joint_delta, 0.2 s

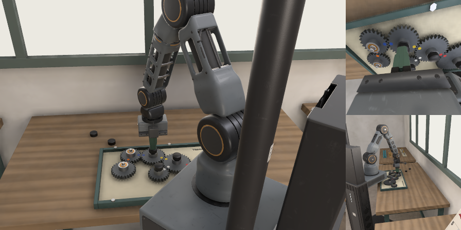R joints 17 26 132 0 21 30, 373 -94 79, 0 0 -100, -72 -69 0, 0. Torso joints 579. Base. Camera -186 577 710, 50 -70 -51, -81 -59 2

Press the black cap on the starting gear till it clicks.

R500510498500492500501 B500500500
